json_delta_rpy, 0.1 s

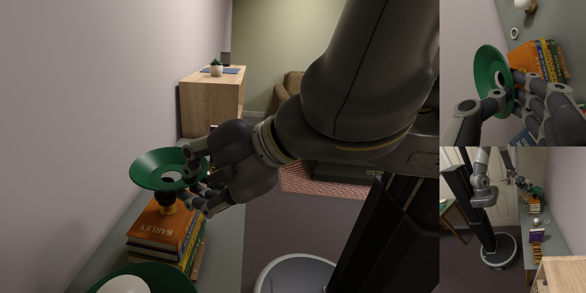R 476 233 274, 66 -35 -67, -59 32 -74, 0, tips 0 -11 175, 30 6 177, 0 10 177, -30 6 177. Base. Camera 385 532 510, 13 -88 -46, -99 -16 2

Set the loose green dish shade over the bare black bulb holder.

{"arm": {"position": {"x": 4.6, "y": 0.4, "z": -3.2}, "rotation": {"roll": -0.2, "pitch": 0.6, "yaw": 0.1}}}
